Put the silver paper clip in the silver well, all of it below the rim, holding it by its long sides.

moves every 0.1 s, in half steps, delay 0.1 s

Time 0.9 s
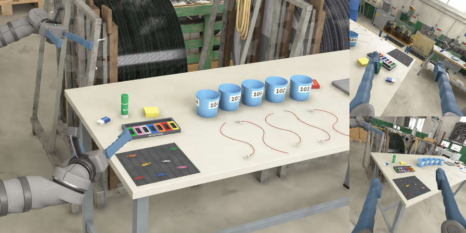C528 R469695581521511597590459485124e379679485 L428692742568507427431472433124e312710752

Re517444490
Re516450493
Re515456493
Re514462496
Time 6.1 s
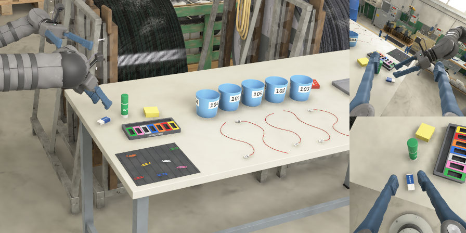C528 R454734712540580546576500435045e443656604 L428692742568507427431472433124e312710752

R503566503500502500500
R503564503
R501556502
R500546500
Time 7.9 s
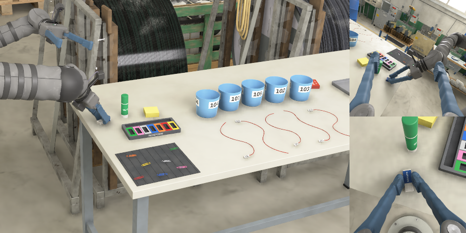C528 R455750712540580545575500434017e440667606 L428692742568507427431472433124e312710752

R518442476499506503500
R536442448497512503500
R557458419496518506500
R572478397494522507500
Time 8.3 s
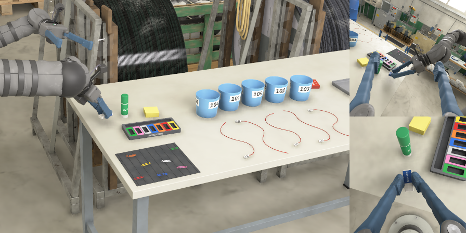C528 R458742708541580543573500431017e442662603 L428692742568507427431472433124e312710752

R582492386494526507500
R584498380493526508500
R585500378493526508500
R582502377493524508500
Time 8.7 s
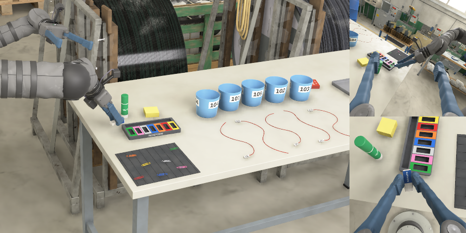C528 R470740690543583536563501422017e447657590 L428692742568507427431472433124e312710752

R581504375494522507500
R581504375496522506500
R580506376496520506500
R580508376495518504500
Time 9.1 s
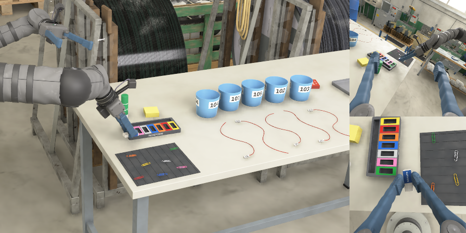C528 R483740670543586528553501415017e449655576 L428692742568507427431472433124e312710752

R579508374495518504500
R576510377495516504500
R567508392497514503500
R553506414497512503500
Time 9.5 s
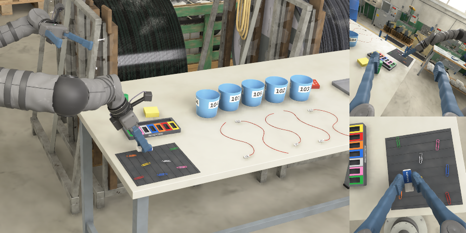C528 R495742650544587522544501410017e449654561 L428692742568507427431472433124e312710752

R534504445
hold
hold
hold
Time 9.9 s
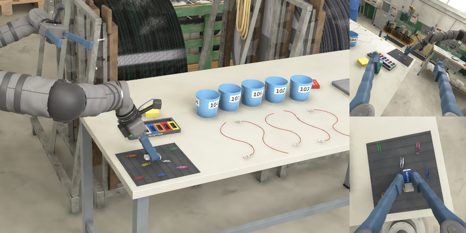C528 R501743641543588519541500409017e448654555 L428692742568507427431472433124e312710752

hold
hold
R520506506
R540512510500498500500
R555520514
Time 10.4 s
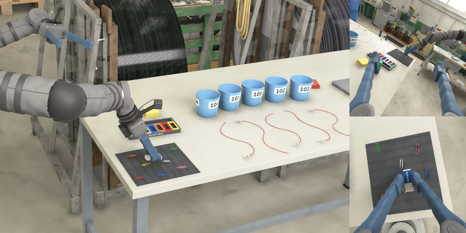C528 R502743641543588519541500409017e448654555 L428692742568507427431472433124e312710752

R554526513500496500500
R537528509
R520530506
R503522512
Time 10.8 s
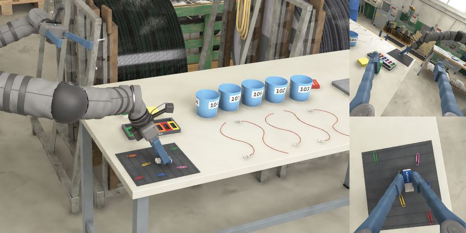C528 R510747643542588520542500409017e449658560 L428692742568507427431472433124e312710752

R495512518
R489506525
R486502528
R484502532
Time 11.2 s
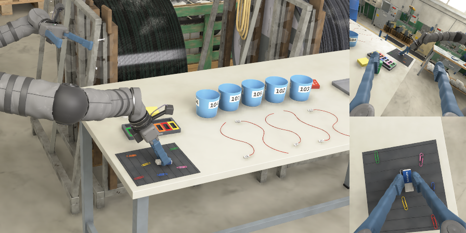C528 R510749645543588520542500409017e449660562 L428692742568507427431472433124e312710752

R480502538e502496532
R477502546
R472502559
R467500568
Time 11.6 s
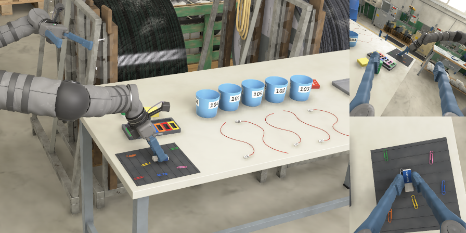C528 R506749652543588520542500409017e449660566 L428692742568507427431472433124e312710752

R466500570
R467500572496500506500
R467500572494500511500
R470500569495500513500
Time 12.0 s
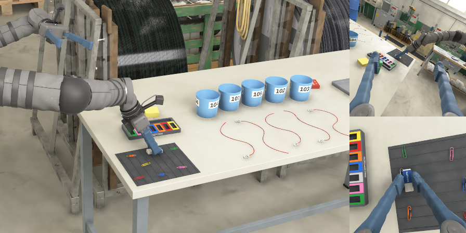C528 R501749663542589519542500409017e449660576 L428692742568507427431472433124e312710752

R472498559
R479486540
R486476522497500503500
R482472504492500512500
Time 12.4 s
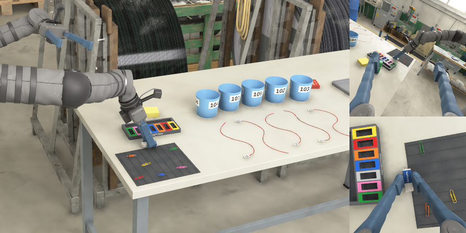C528 R497749672537591517542500409017e447661586 L428692742568507427431472433124e312710752

R473478495488500523500
R465486492487500530500
R467492491487500530500
R476494496
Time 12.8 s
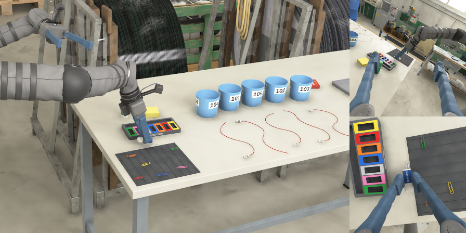C528 R493745671527596513542500409017e447658588 L428692742568507427431472433124e312710752

R486498498494500511500
hold
hold
hold
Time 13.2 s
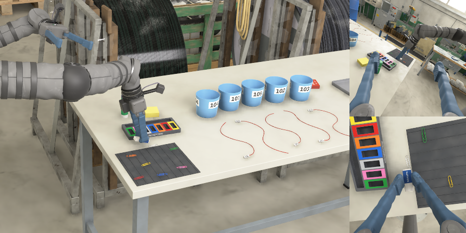C528 R491745671520598509542500409017e447658591 L428692742568507427431472433124e312710752

R511504506
R520510511
R528514514
R528518514
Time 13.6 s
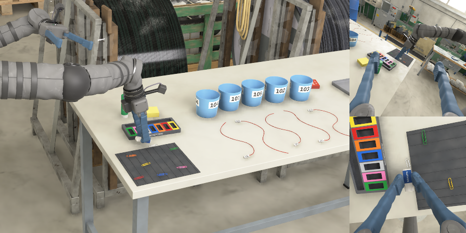C528 R493745672519598509542500409017e446659592 L428692742568507427431472433124e312710752

R522518510
R511520506e494508516
R496516500
R482510495
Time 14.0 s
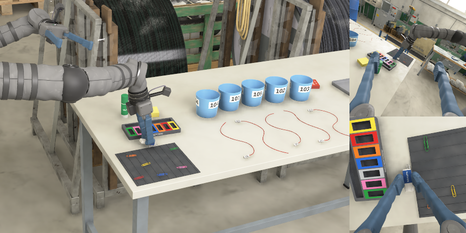C528 R496748673520598509542500409017e445662596 L428692742568507427431472433124e312710752

R463506486
R446506478
R431506470
R423506467
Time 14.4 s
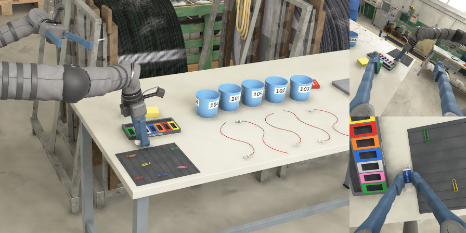C528 R490749671521597510542500409017e446660593 L428692742568507427431472433124e312710752

R420506464
R420506464e510478458
R419506462
R420508464497502503500
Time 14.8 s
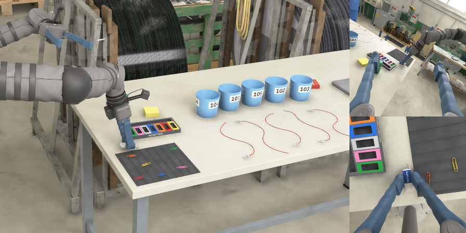C528 R478749666521597510542500409017e448657584 L428692742568507427431472433124e312710752

R425508466497506503500
R431508470497512503500
R439508473499516503500
R445508477499516503500
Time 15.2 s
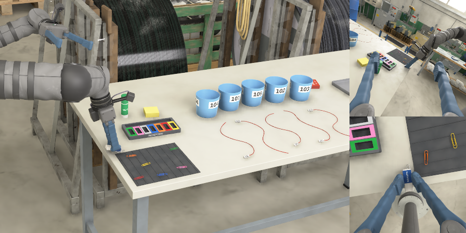C528 R467749662522597509539500408017e449653579 L428692742568507427431472433124e312710752

R462508484499512503500
R478508490
hold
hold
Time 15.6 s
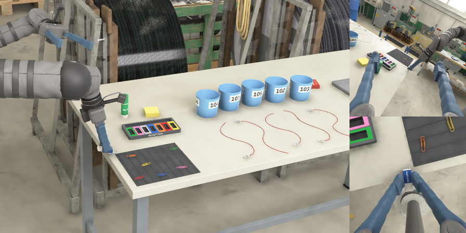C528 R462749660523597508533500406017e449652578 L428692742568507427431472433124e312710752

hold
R491508495
R486508493
R482508490
R482508490
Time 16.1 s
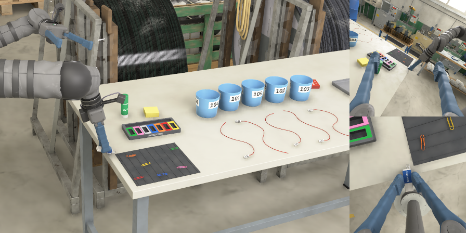C528 R461749659522597508533500406017e449652578 L428692742568507427431472433124e312710752

hold
hold
hold
hold
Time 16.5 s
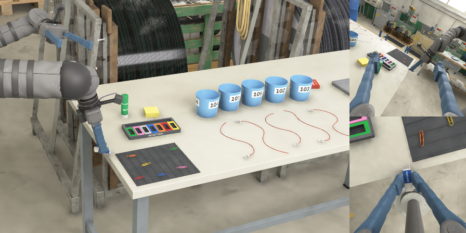C528 R459749658522597508533500406017e449651578 L428692742568507427431472433124e312710752

R505492502
R512480508
R516468526501496502500
R513464547503490497500
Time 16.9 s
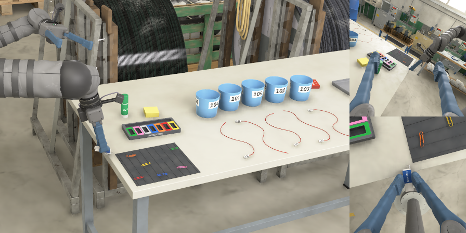C528 R460748659521597507533500406017e449651578 L428692742568507427431472433124e312710752

R499472580507480490500
R485484608510470484500
R474494631513462481500e484518580
R472500640513460481500
